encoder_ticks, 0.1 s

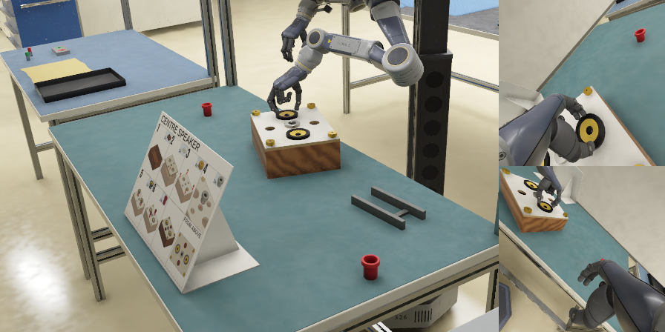R joints 84 58 -105 134 51 -65 11, 339 -150 1002, 0 0 -100, 76 65 0, 50, tips 14 14 124, 23 79 125, 6 80 125, -10 40 66, -22 39 59. L joints 91 56 -116 127 18 -70 56, 382 252 949, 0 0 -100, -99 -15 0, 49, tips 15 -15 124, 24 -79 126, 6 -79 125, -10 -40 66, -22 -39 60. Torso joints 670. Base. Camera 356 2092 1630, 8 -90 -43, -100 -5 -8
3008,2713,854,3568,2627,1306,2169,50,14,14,124,23,79,125,6,80,125,-10,40,66,-22,39,59,3086,2685,725,3492,2250,1250,2687,49,15,-15,124,24,-79,126,6,-79,125,-10,-40,66,-22,-39,60,670,0,0,2048

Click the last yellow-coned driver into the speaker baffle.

3008,2713,854,3568,2627,1306,2168,50,14,14,124,23,79,125,6,80,125,-10,40,66,-22,39,59,3091,2679,710,3483,2237,1261,2689,50,15,-15,124,23,-78,126,6,-79,125,-10,-40,67,-22,-39,60,670,0,0,2048
